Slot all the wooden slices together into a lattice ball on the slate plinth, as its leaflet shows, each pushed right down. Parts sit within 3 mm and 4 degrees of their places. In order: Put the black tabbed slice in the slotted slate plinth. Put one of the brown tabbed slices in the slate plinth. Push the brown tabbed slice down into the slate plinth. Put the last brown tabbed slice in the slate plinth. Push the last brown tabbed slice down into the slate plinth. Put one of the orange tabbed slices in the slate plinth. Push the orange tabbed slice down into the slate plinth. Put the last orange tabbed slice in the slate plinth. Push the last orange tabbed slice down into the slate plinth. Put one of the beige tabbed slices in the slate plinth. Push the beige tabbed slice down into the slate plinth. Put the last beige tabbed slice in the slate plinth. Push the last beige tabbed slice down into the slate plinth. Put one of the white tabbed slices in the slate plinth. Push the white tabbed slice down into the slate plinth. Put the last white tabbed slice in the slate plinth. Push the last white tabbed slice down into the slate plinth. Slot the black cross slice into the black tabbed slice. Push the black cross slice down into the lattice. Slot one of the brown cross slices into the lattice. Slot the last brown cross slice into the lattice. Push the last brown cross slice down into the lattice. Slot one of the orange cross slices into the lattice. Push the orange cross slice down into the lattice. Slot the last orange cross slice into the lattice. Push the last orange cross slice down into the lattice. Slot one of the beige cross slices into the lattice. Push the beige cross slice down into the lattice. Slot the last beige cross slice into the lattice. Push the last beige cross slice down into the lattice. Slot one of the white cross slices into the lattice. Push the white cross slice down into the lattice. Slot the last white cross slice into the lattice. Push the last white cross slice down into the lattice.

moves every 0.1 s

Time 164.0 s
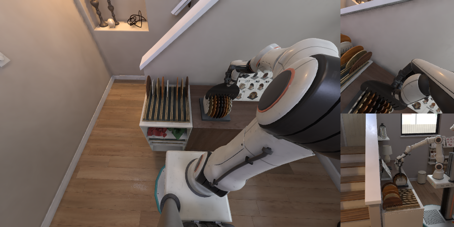C557 R595630392501600505507495600000t522555676i534576678m509577678r485561579l469560572e548532272

hold
R500505499500500501500
R501511499500501502500
R501517499
R500518499
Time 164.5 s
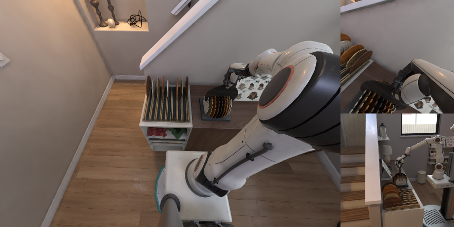C557 R595636392499600504507496600000t521555676i534576678m509577678r485561579l469560572e550532274

R500520499
R500521500
R500520500
R500520499
R500520499501500500500
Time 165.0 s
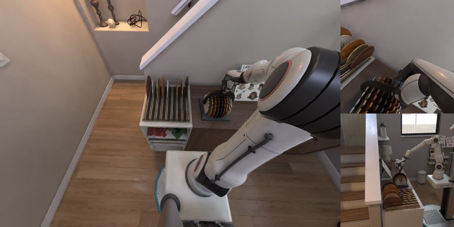C557 R595647391499600504507496600000t521555676i534576678m509577677r485561579l469560572e552533279

R500517499
R500515499
R499512500
R500505500
R500501499
hold
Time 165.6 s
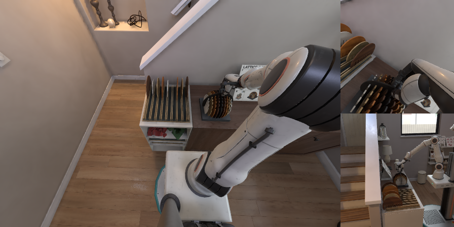C557 R595653391499600505508495600001t521555677i534577678m509578678r485561579l469560572e554534282

hold
Rt501507498i499496499m500497499
Rt500499500i500499500m500499500
Ri500501500m500501500
Rt500498500i500502500m500502500
Rt500498500i500503500m500503500
Rt500497500i500503500m500503500
Rt500495500i500503500m500503500
hold
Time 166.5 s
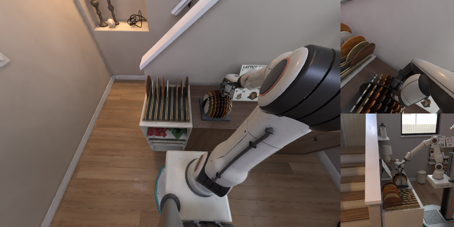C557 R595654391499600505507495600009t521551676i534580678m509582678r485561579l469560572e554534282

Rt500498500i500503500r500497503l501498503
Ri500502500m500501500r501497503l500498503
Rr501499502
Rt500501500r501501502l500500502
hold
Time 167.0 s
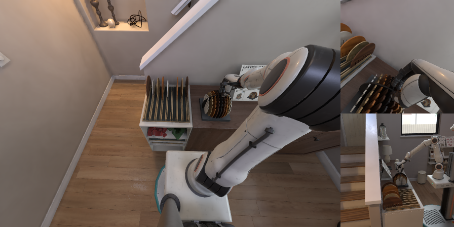C557 R595654391499600505507495600012t521549676i534583678m509583678r487559583l468558575e554534282

Rr499499503l501500502
Rr499499503l501500502
R499499503500499500500l502497505
R499497508500497499500r500500503l501497505
R499498509500497499500r500500503l501498504
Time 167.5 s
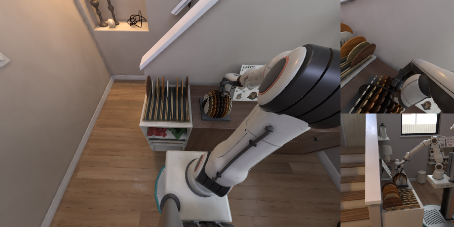C557 R595653394500600504505496600017t521545677i534583678m509583678r486558588l470555581e555534283

R499501506500498499500r500500503l500500503
R499503503r500500503
Rt501509498r500500503l500501502
Rt502510498
Rt502511498r500499502
Rt502513497
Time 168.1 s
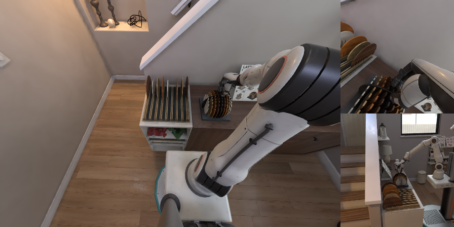C557 R595653394500600504504496600019t520543678i534583678m509583678r486558593l469556584e555535285

R497493503501499500500t502514497
R491477504501497500500t502515497
R478472509501494500500t502514497
R462484512501489500500t500499500
R452496515500486500500t499493501
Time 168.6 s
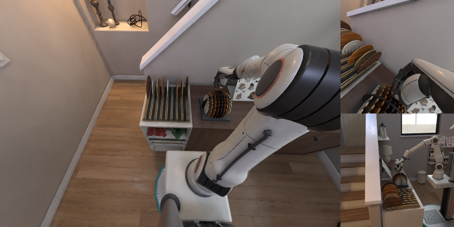C557 R583645399500600505491495599006t522556675i534583678m509583678r486557593l469556584e552534282

R449500516500485500500
R448501517501485500500t499495501
R448501517501485500500r500500501
R448500516501485500500
R449500516501485501500
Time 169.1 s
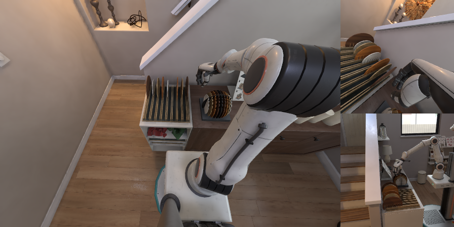C557 R555646408501600505463496593012t521549676i534583678m509583678r486557594l469556584e549535287

R449501516502485501500
R449501516502485501500
R450501516501485501500
R449501516501485501500
R450501516501485501500
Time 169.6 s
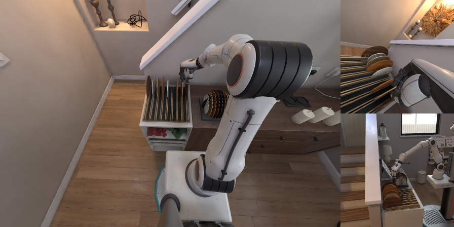C557 R527647417500600506439496579013t521549677i534583678m509583678r486557594l469556584e546538297

R448500516501485501500
R448501516501485501500
R449501516502485501500
R449501516502485501500
R450500516501485501500
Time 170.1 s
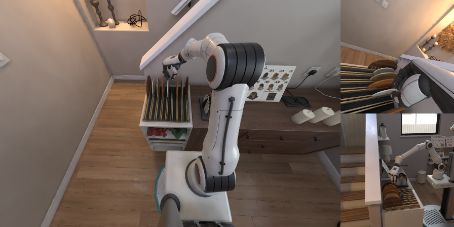C557 R499648426499600506419496558013t521549677i534583678m509583678r486557594l469556584e539545311

R451500516501485501500
R450501516501485501500
R450501516502486501500
R450501516502486501500
R454502514501485501500
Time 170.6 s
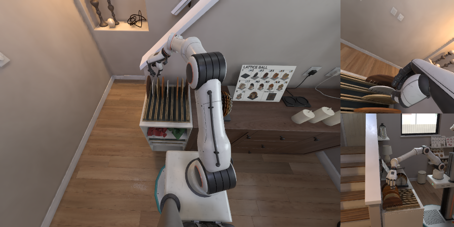C557 R471648435498600506406496533013t521549677i534583678m509583678r486557594l469556584e529559326

R459505513501484501500
R466507511501484501500
R474508509501486501500
R479508507501487501500
R486506504501490501500
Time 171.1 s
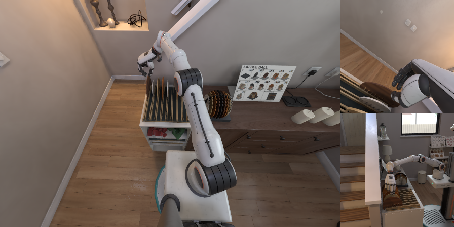C557 R455652441497600506400496505013t521549677i534583678m509583678r486557594l469556584e521583340

R493503501501495501500
hold
hold
hold
hold
hold
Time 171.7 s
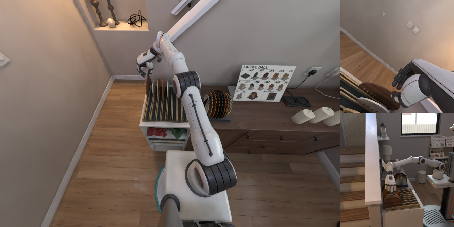C557 R454653441496600507400496503013t521549677i534583678m509583678r486557594l469556584e520588342

R502499498
hold
R502498499
R502499499
hold
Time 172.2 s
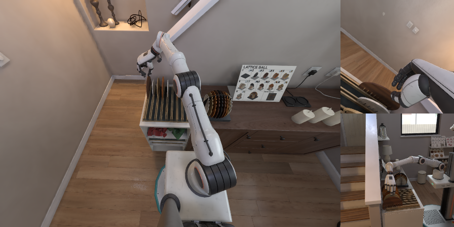C557 R454653441496600507400496503013t521549677i534583678m509583678r486557594l469556584e520587342

R501500498
R501505498
R501511498
R502514498
R502514498
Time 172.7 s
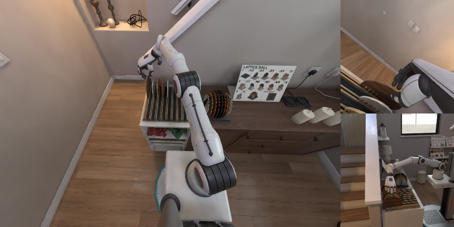C557 R454658441496600507400496503013t521549677i534583678m509583678r486557594l469556584e520587342

R502514498
R501513498
R501508499
R501502499
hold
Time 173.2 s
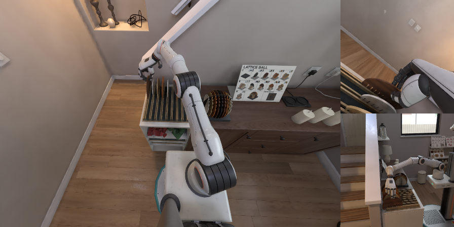C557 R454663440496600507400496503013t521549677i534583678m509583678r486557594l469556584e520588342

hold
hold
hold
Rt500502500i500498500m500498500
Rt500505500i500495500m500495500
Ri500495500m500495500
